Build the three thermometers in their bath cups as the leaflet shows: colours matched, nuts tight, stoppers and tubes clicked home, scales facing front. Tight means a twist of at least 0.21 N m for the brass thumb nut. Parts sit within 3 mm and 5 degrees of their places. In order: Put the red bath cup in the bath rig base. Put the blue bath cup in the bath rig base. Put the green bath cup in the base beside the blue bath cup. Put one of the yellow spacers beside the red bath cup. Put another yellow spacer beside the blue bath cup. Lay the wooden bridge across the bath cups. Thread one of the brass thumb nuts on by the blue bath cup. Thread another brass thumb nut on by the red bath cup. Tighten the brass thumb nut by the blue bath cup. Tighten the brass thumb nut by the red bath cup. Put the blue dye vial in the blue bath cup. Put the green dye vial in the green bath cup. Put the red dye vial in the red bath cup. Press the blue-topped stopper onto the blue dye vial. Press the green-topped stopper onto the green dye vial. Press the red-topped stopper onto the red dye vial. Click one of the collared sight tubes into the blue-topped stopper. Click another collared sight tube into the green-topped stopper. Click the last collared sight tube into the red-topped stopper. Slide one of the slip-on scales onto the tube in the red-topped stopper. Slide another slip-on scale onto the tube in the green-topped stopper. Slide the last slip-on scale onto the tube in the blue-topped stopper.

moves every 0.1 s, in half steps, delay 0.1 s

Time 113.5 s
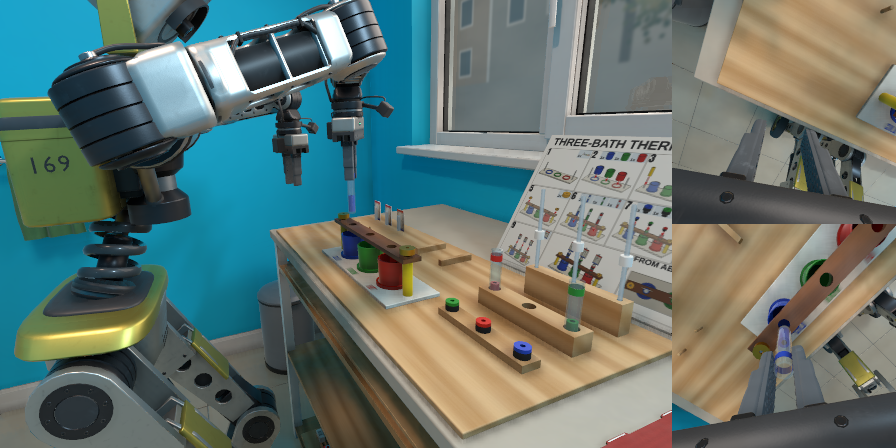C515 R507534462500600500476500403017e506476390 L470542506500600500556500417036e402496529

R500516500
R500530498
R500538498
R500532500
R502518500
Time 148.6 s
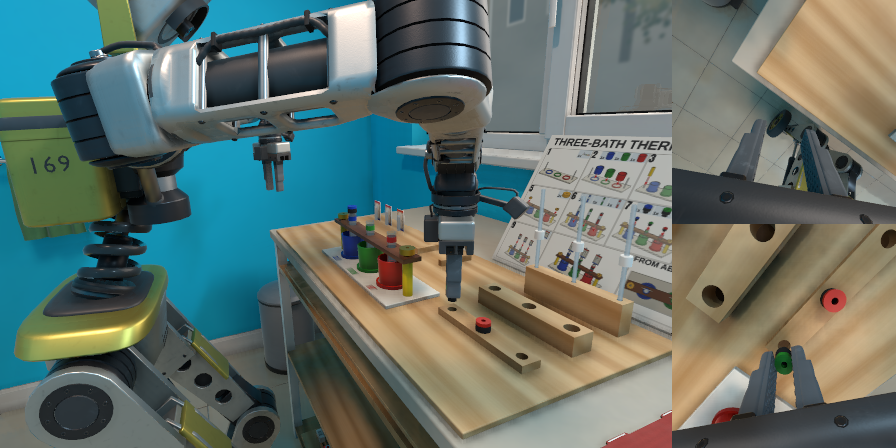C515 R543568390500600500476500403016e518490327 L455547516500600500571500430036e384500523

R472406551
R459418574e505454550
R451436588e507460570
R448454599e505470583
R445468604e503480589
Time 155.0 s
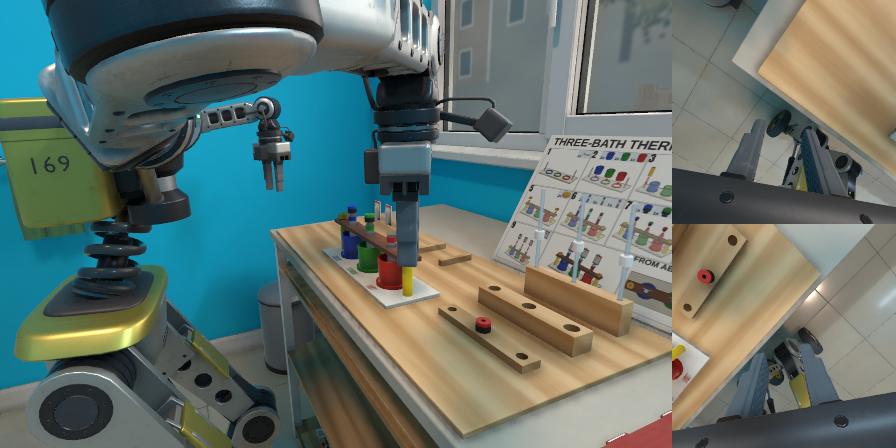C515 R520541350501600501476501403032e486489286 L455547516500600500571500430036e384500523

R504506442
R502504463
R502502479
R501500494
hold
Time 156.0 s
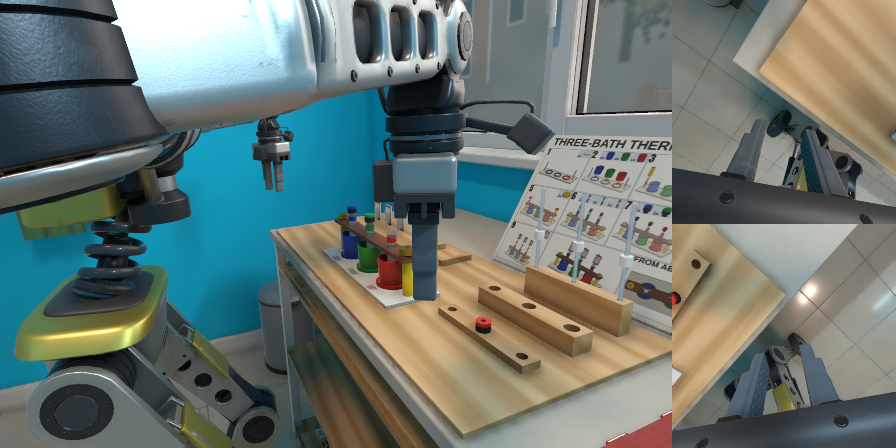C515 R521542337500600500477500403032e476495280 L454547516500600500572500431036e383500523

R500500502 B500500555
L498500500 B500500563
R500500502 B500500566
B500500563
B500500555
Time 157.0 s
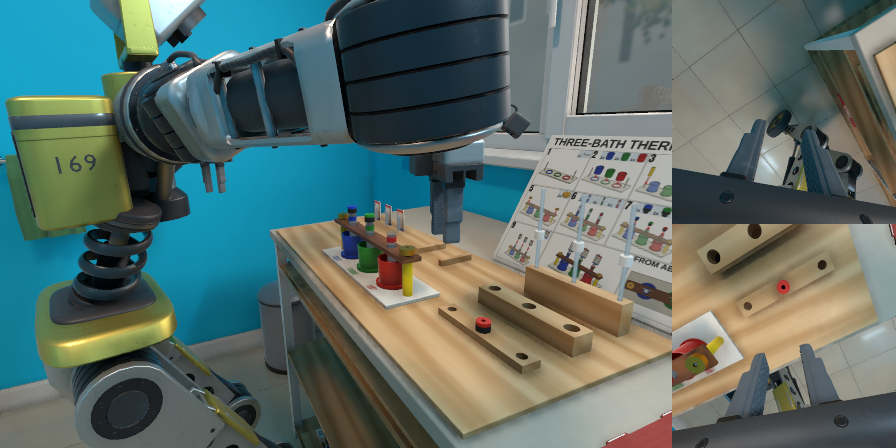C515 R536542375500600500512500401032e513495307 L412547521500600500591500459036e343500503

hold
hold
R508512500
R516528499500500500506
R526546498
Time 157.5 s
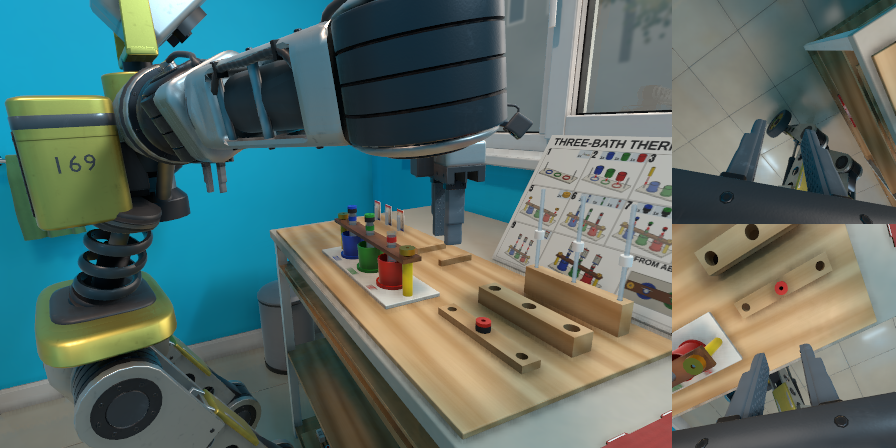C515 R536543374501600500511500401032e513495306 L413547522500600500591500459036e344500503

R535558499
R541572499
R543580499
R536574498500500500500
R526562498
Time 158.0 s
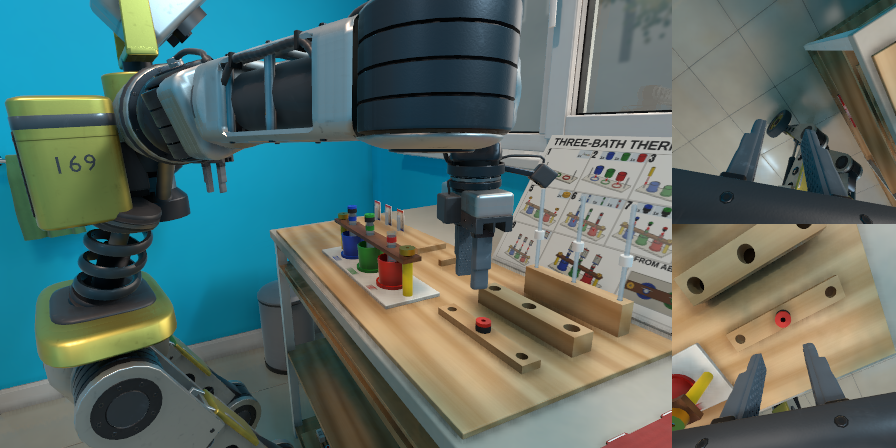C515 R546560374500600500511500401038e516496309 L413547521500600500591500459036e343500503

R516544499
R506528499
R502512500
hold
hold
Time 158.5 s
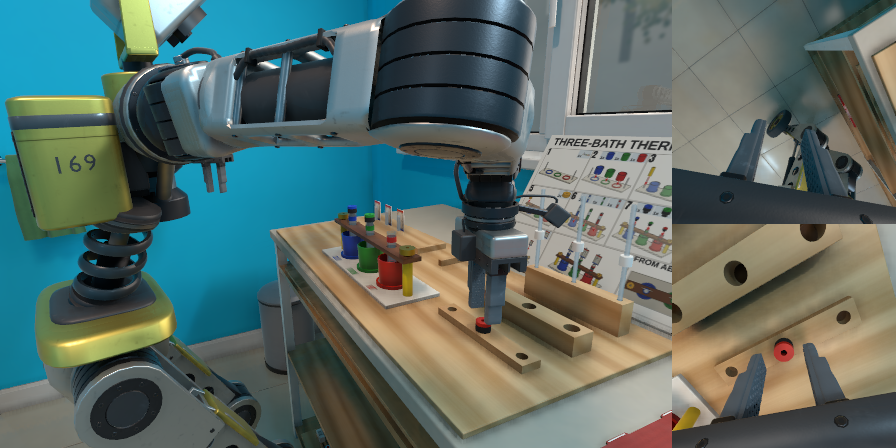C515 R550571374500600500511500401038e518496312 L413547521500600500591500459036e343500503

R500514500
R500528500
R500526500
R500516500
hold
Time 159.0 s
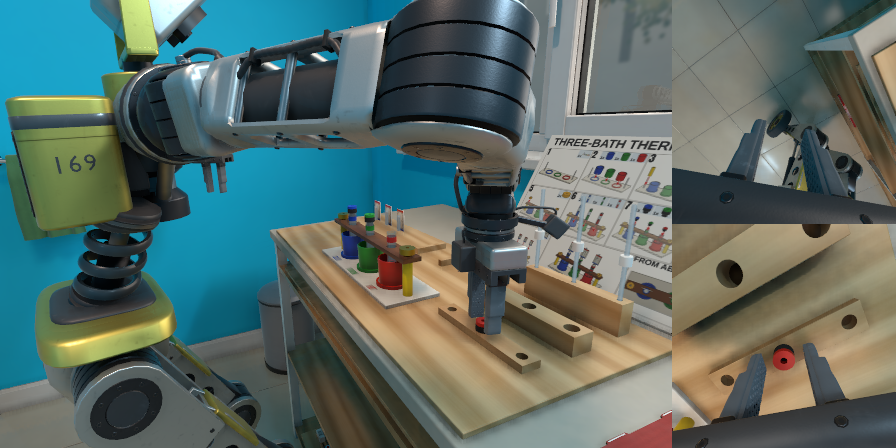C515 R550575374500600500511500401038e519497313 L413547521500600500591500459036e343500503

R500502500
R500500500502500500474
hold
hold
hold
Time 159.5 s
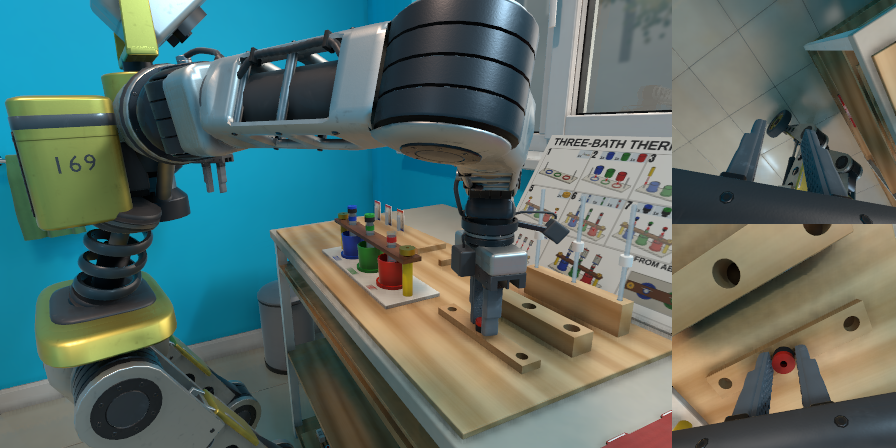C515 R550576374500600501511501401019e519497312 L413547521500600500591500459036e344500503

hold
hold
R500494502500500500494
R500488502
R500478500
R498470500
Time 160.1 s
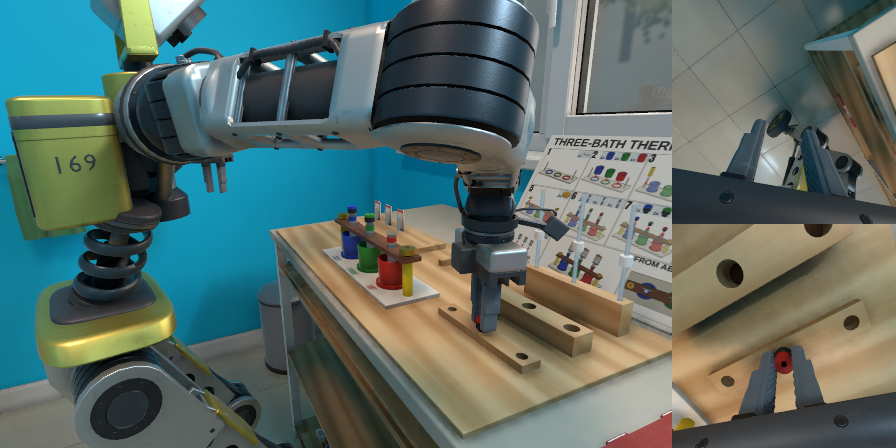C515 R550575374500600501511501401016e519497312 L413547521500600500591500459036e344500503

R492460512
R485450528
R474444549e518480525
R463442565e528472537
R457444575
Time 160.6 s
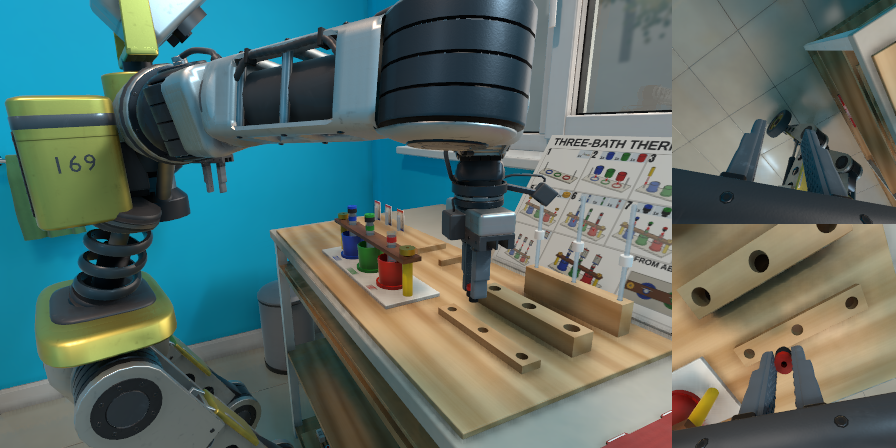C515 R546563380500600501511501401016e520495314 L413547521500600500591500459036e343500503

R456448579
R454450581
R454452581
R454456581e528458576
R454460579e523456579
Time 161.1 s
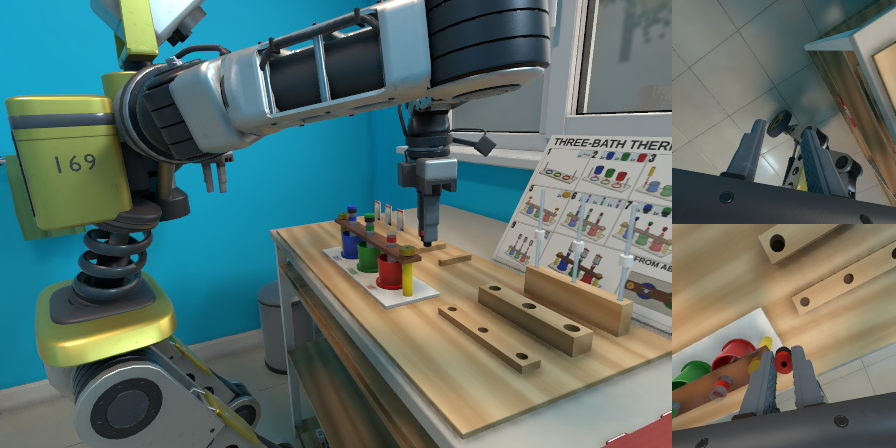C515 R534548401501600500511500401016e529487329 L413547521500600500591500459036e344500503

R460468572e518470574
R468478560
R478496540
R487506523
R494506509
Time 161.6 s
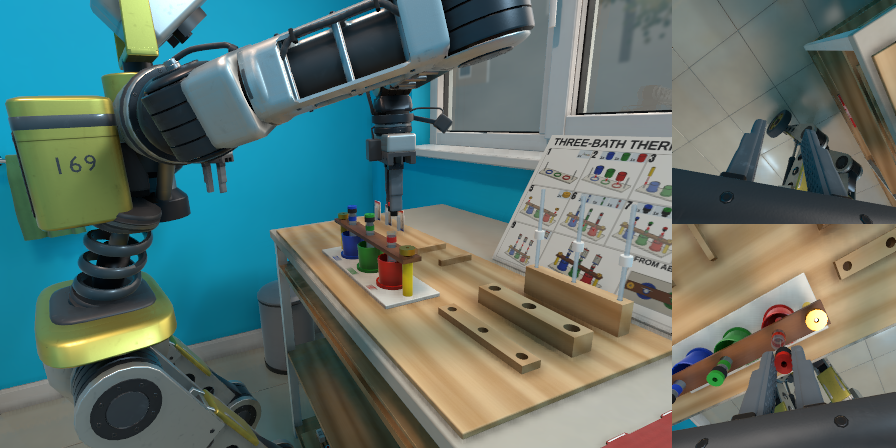C515 R524541418500600500511500401016e534479347 L413547522500600500591500459036e344501503

hold
hold
hold
hold
R502508500
R502518502
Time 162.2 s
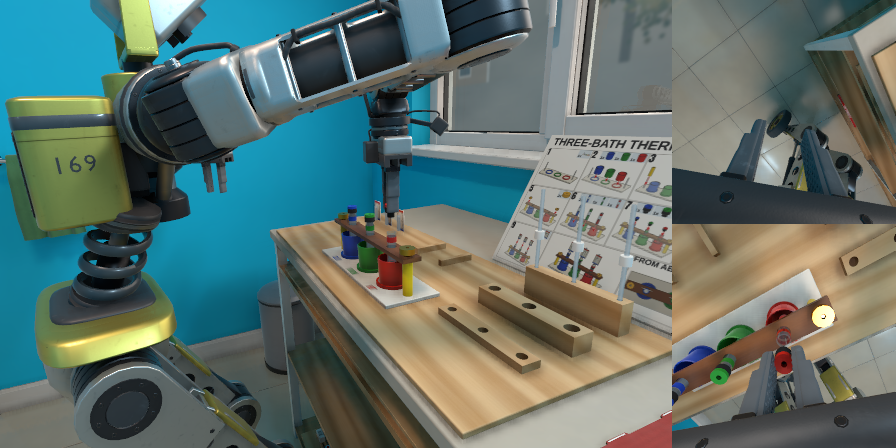C515 R523542420500600501511501401016e534479348 L413547522500600500591500459036e344501503

R502532502
R500538500
R498532498
R500518500
R500508500
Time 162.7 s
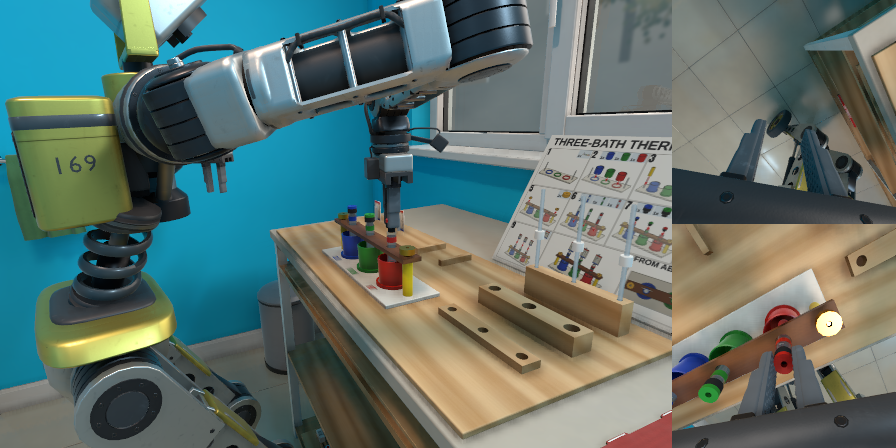C515 R523550420500600500511500401017e535482349 L413547521500600500591500459036e343501503

R500502500
hold
hold
R500508500
R500514500
R500518500
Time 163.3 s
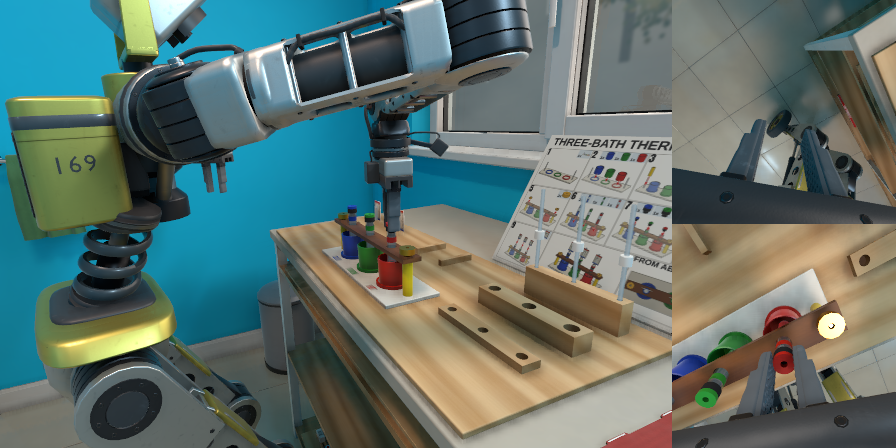C515 R524551420500600501511501401019e535483349 L413547521500600500591500459036e343501503

R500524500
hold
hold
R499510496
R499502496
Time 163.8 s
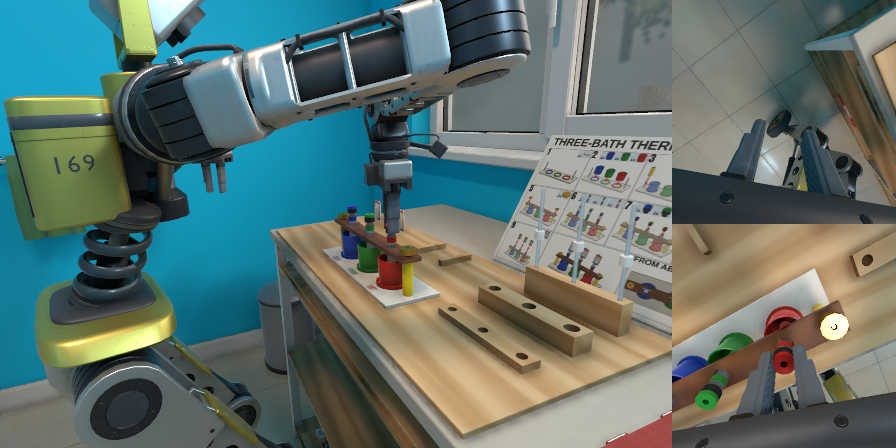C515 R524552420501600501511501401019e535484350 L413547521500600500591500459036e344500503

R500500498
R500500498498500500513
hold
hold
hold
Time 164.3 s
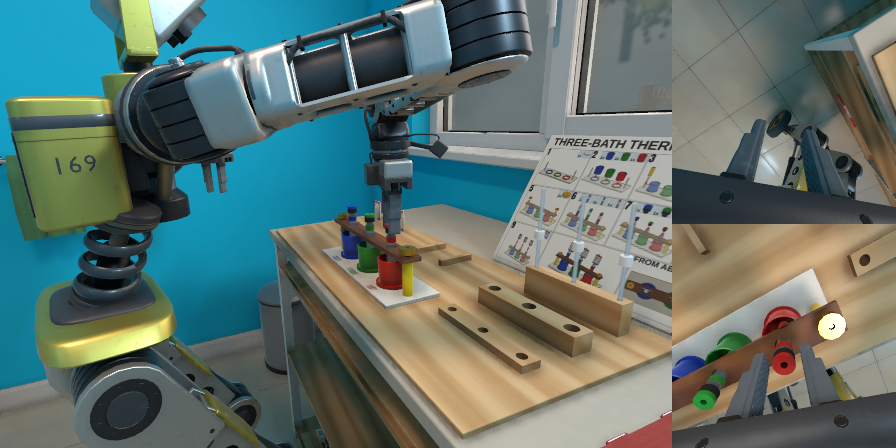C515 R523552420500600500511500401032e535484349 L413547521500600500591500459036e343501503

hold
R500496502
R500490502
R500482500
R502474500e497486495
R508458498500504500500e494478491
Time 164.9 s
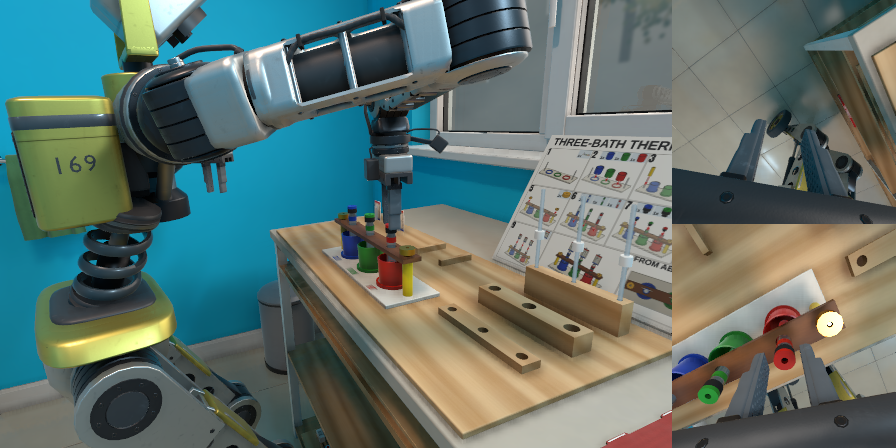C515 R524549420500600500511500401032e535483349 L413547521500600500591500459036e344501503

R522446495500510500500e493478485
R550438487500514500500e491482479
R580440481500516500500e491486475
R599452477500516500500
R609466475500518500500
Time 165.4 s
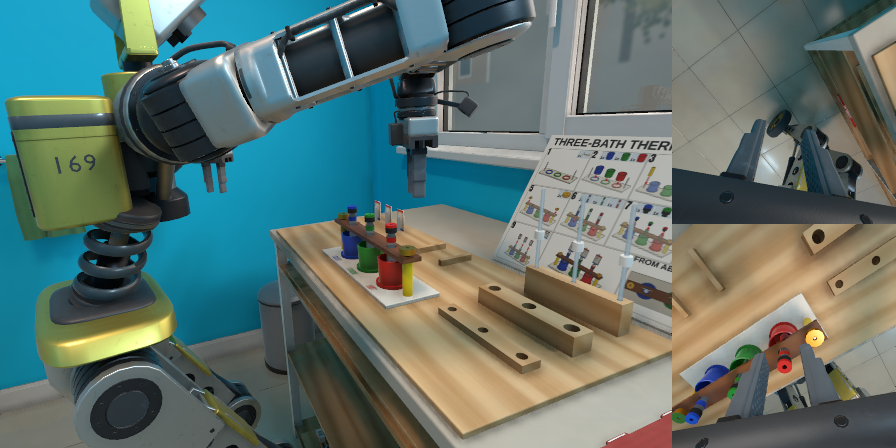C515 R537534417500600500500500400032e533478345 L413547521500600500591500459036e343500503

R615476473500520500500
R617484473498518500500
R617490473498518498500
R613494474500518498500
R599500477500514498500
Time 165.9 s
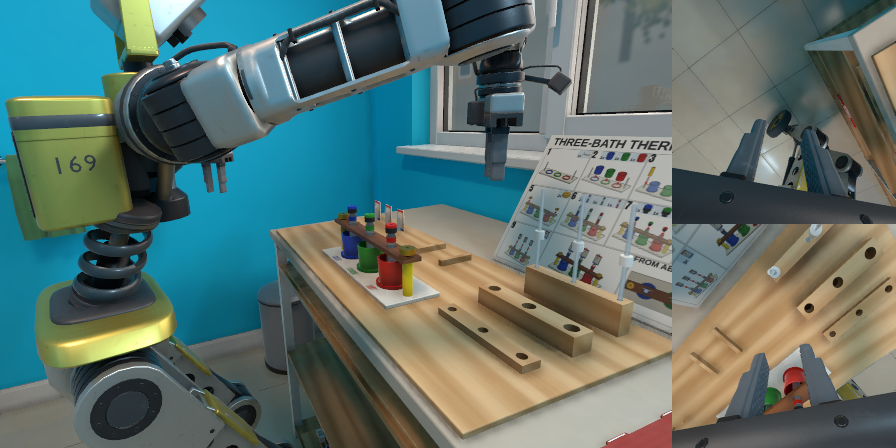C515 R568528409499600500482500402032e533479346 L413547522500600500591500459036e343500503

R580506481500510498500
R553514489
R529516494e503500516
R514512499
hold
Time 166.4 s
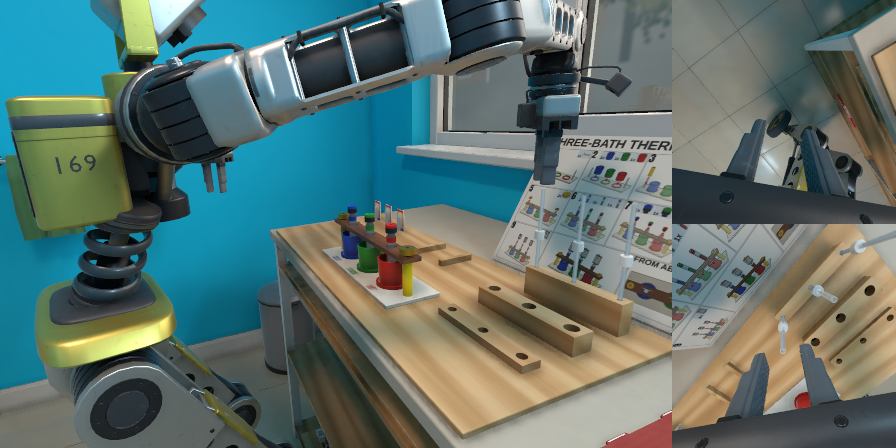C515 R584530406500600500476500403032e535480353 L413547521500600500591500459036e343500503

hold
hold
R500518500
R498540500
R498566500
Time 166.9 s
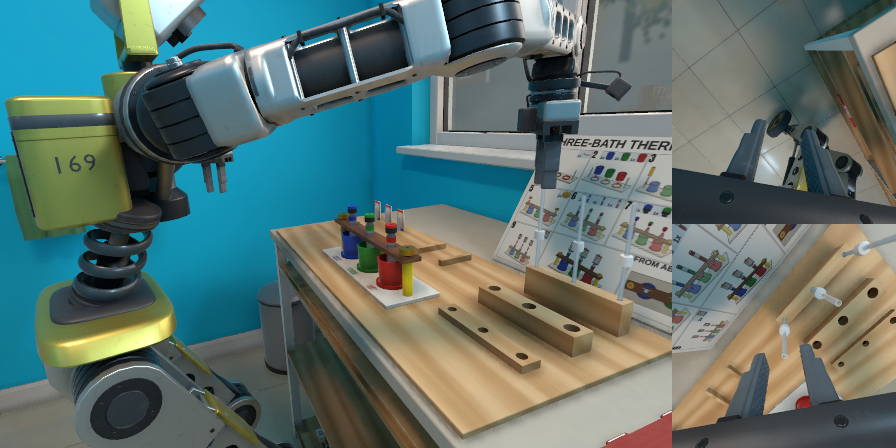C515 R584533406500600500477500403032e535481353 L413547521500600500591500459036e343500503

R500580500
R502578500
R500564500
R500542500
R500522500
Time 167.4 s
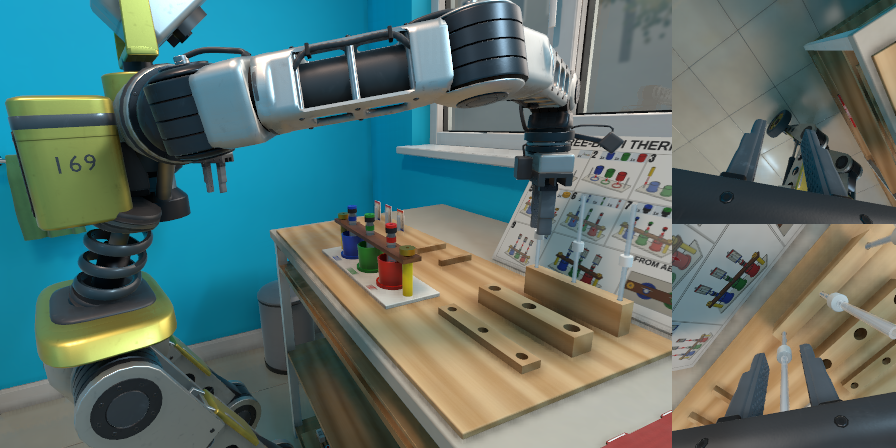C515 R584552406500600500477500403032e536488352 L413547521500600500591500459036e343500503

R500508500
hold
hold
R500500500500500500475
hold
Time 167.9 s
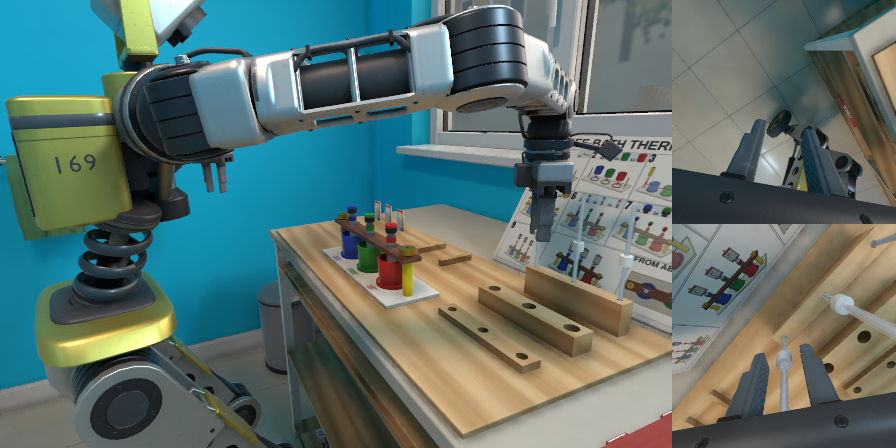C515 R584554406500600500477500403029e536490352 L413547521500600500591500459036e343500503

hold
hold
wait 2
R500488500
R500474500
R500456500
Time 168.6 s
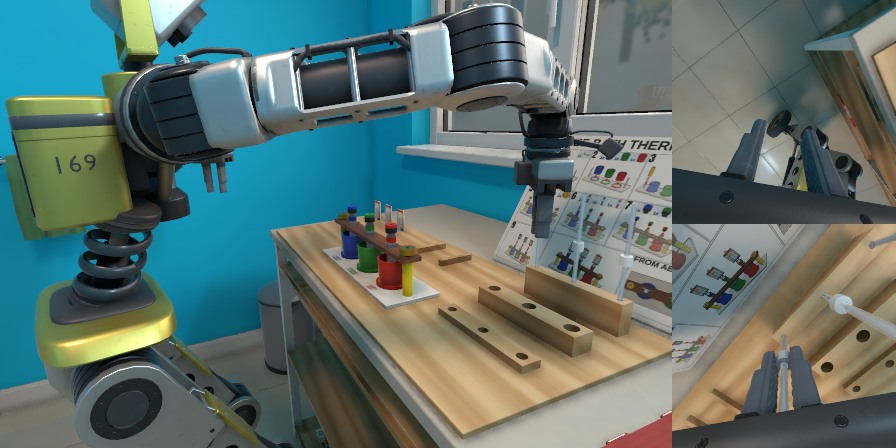C515 R584552406500600500477500403013e536489352 L413547521500600500591500459036e343500503

R500444500
R500434500
R495428503
R470430521e492462502
R444436543
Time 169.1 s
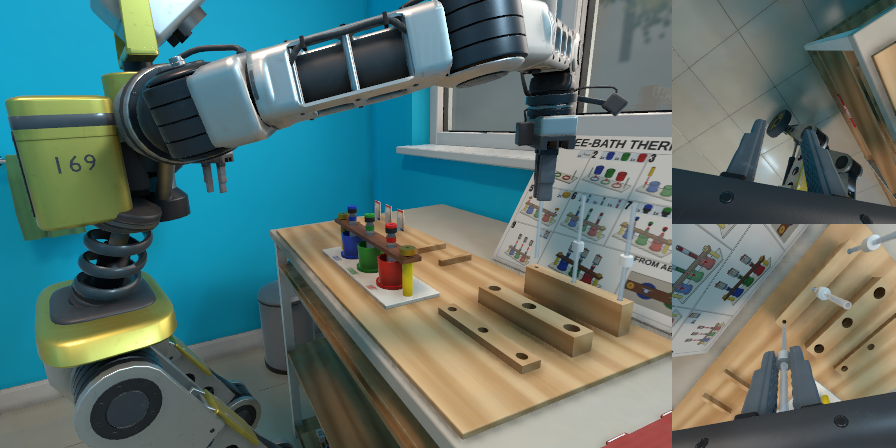C515 R583535406500600500476500403013e535483352 L413547521500600500591500459036e343500503

R424450557
R413464564
R408472567
R408474567
R408476567
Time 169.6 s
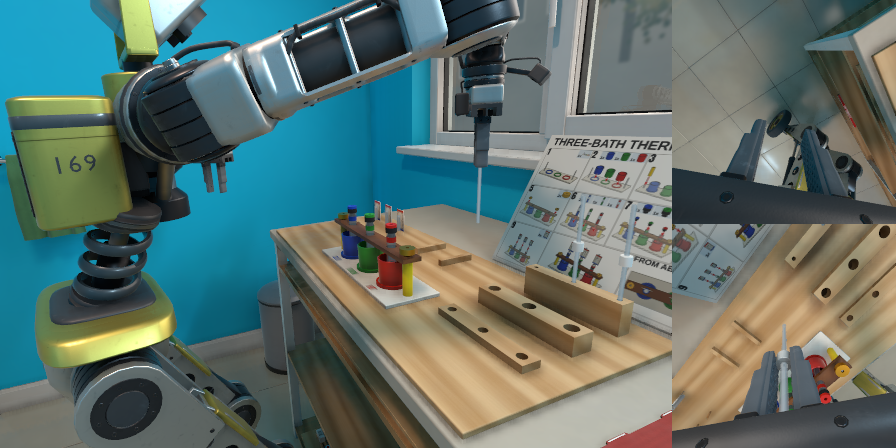C515 R561524423501600500476500403013e534475355 L413547521500600500591500459036e344500503

R408478567e493474542
R408478569e488470550
R408476569e487474556
R408476567e484474561
R408478567
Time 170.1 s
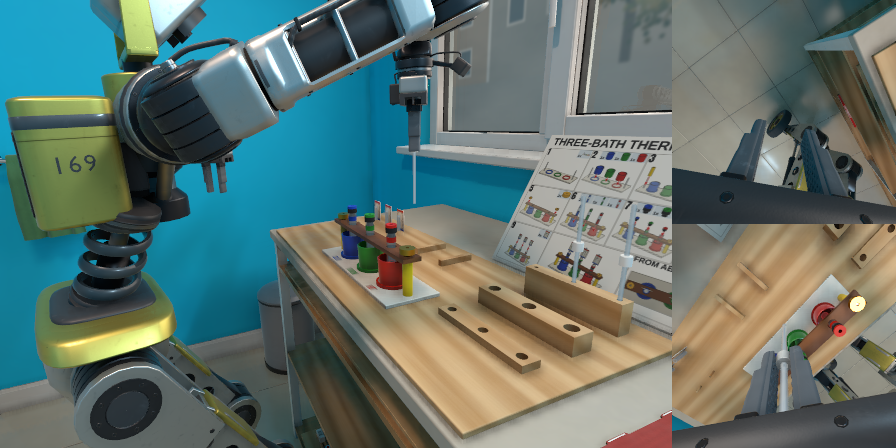C515 R535517441500600500476500403013e531469368 L413547522500600500591500459036e344500503

R406482567
R410484566
R422490558
R437498548
R458508532
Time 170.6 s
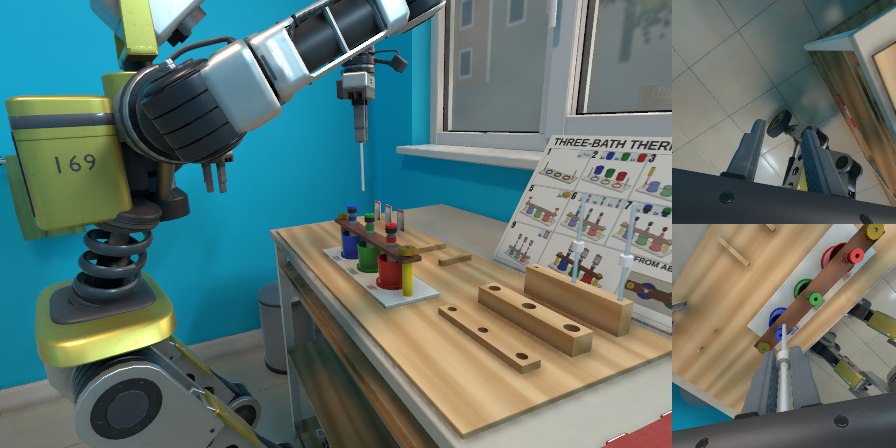C515 R512513458500600500476500403013e525463386 L413547522500600500591500459036e344500503

R477514517
R491510506
hold
hold
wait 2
R500510500e498496500
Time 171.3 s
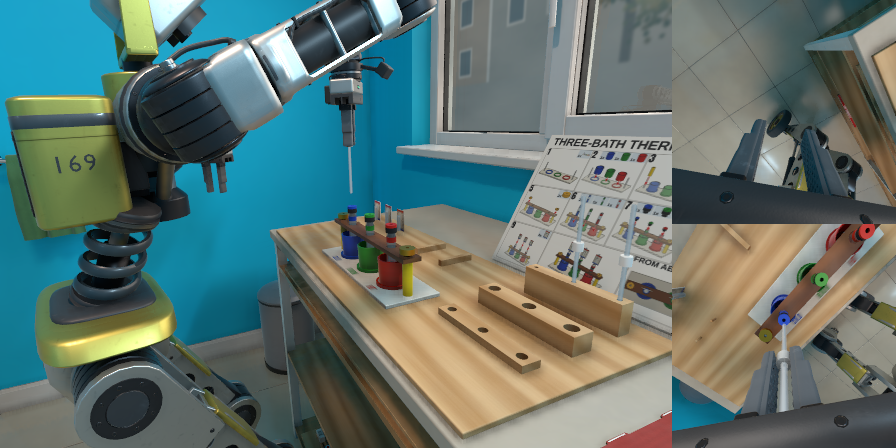C515 R507515461500600500477500403013e523464391 L413547521500600500591500459036e343500503

R502520500
R502532500
R500540500
R500532500
R500518500
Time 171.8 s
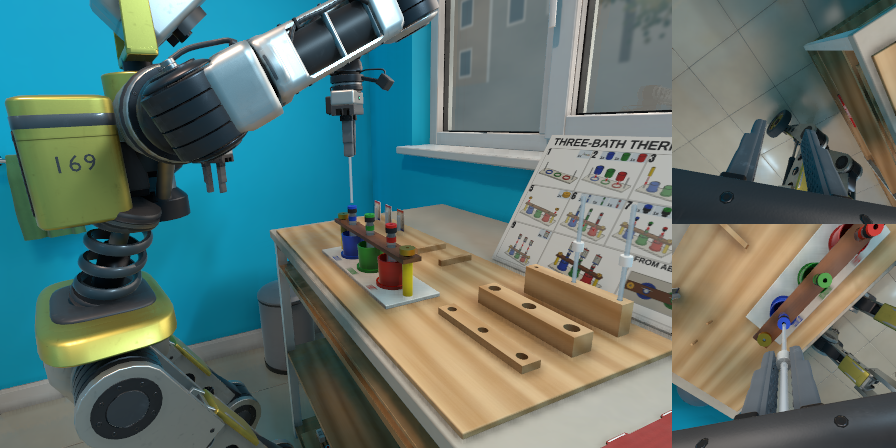C515 R507522461500600500477500403013e524465391 L413547521500600500591500459036e343500503

R500508500
hold
hold
hold
R500516500
R500534500
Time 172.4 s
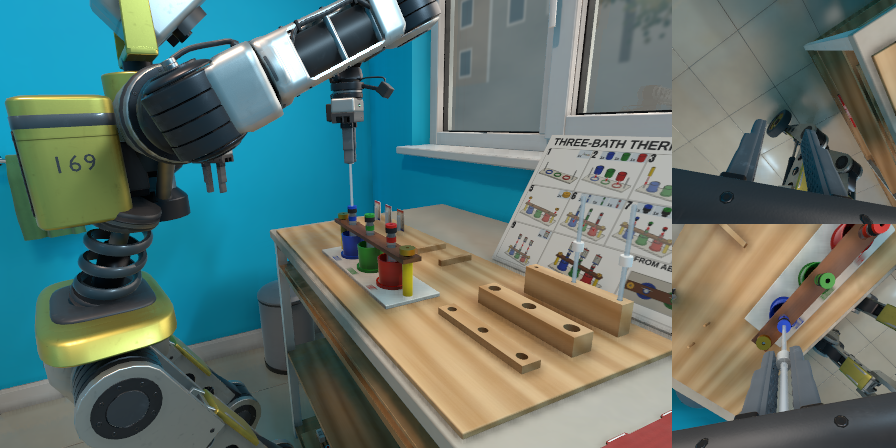C515 R507524461500600500477500403013e524467391 L413547521500600500591500459036e343500503

R500556502
R500568500
R500572500
R500566500
R500550500
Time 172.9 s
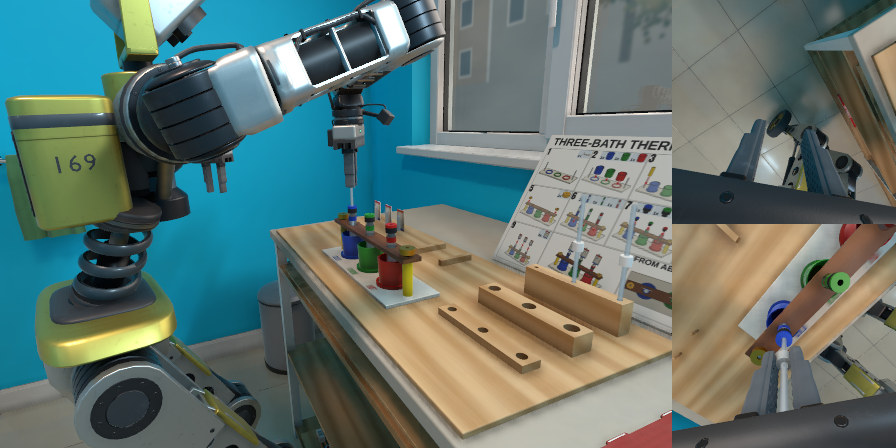C515 R507539462500600500476500403013e526473393 L413547521500600500591500459036e343500503

R500534500
R500524500
R500520500
R500518500e499504504
R500524498e499504504
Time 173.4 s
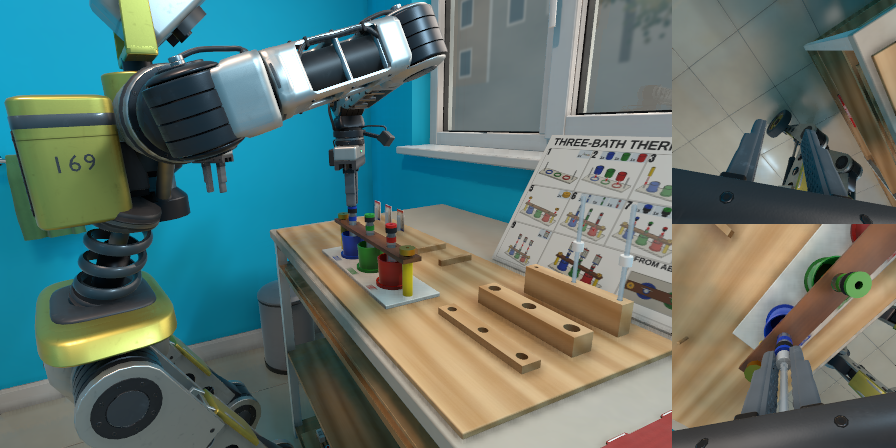C515 R507548462500600501477501403013e527478394 L413547521500600500591500459036e343500503

R502524498
R502524498
hold
hold
R501514496
R501504496
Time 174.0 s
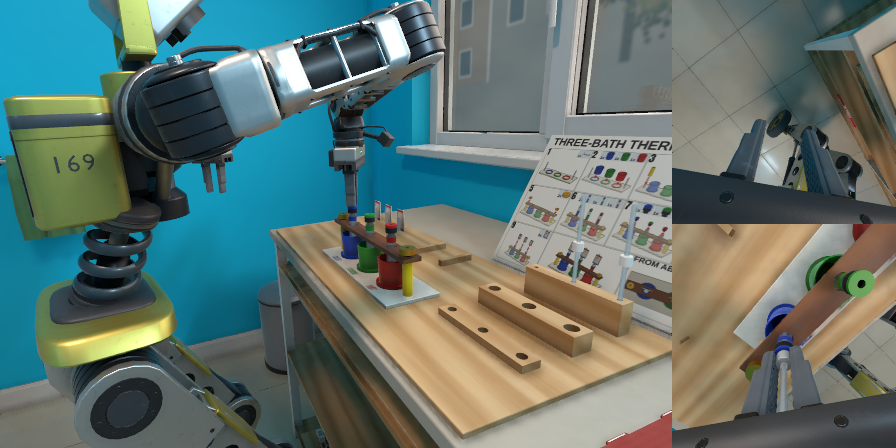C515 R507548462500600501476501403013e527477394 L413547521500600500591500459036e343500503

R502502498
R500502498498500500515
hold
hold
hold
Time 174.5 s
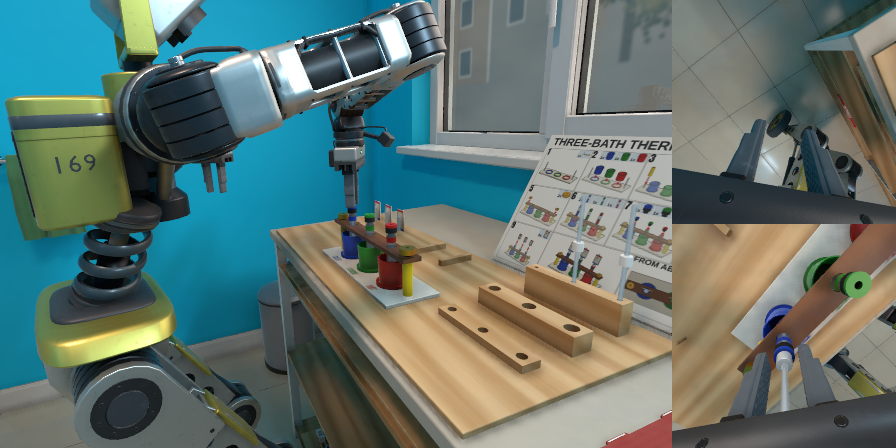C515 R507549461500600500477500403028e527477394 L413547521500600500591500459036e343500503

R500498500
R500486502
R500470502
R500450500
R500432500
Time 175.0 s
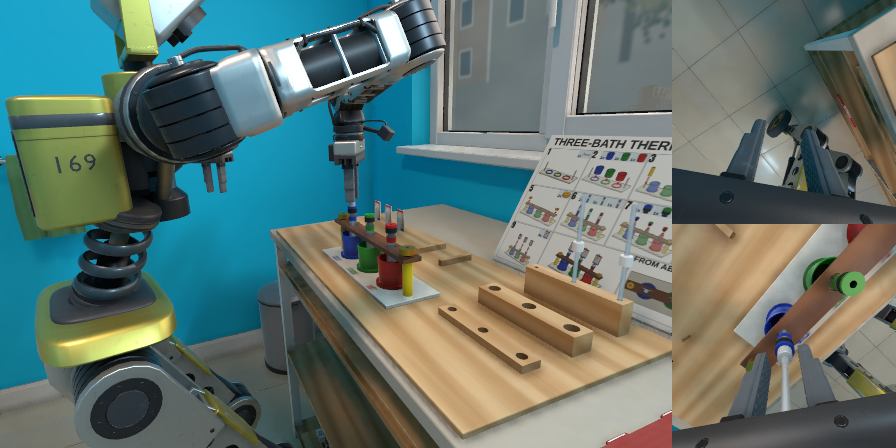C515 R507544462500600500477500403028e527476394 L413547522500600500591500459036e344500503

R500418500
R502410498
R510400492
R522398481500500500504e490456473
R545418460e501466455
